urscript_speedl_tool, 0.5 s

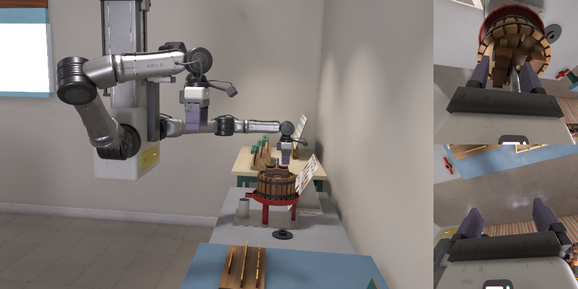R -53 134 1077, 0 100 0, -16 0 -99, 94. L 369 433 1977, 0 100 0, -14 0 -99, 58. Base. Camera 749, 0 18 98, 100 -2 0

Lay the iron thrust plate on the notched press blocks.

speedl(in_tool([0.000, 0.000, 0.000, 0.00, 0.00, 0.00]), a=5) # right
rq_move(0) # right
speedl(in_tool([-0.011, 0.200, -0.095, 0.00, -0.01, -0.34]), a=5) # left
rq_move(88) # left
set_base([0.000, 0.000, 0.000])
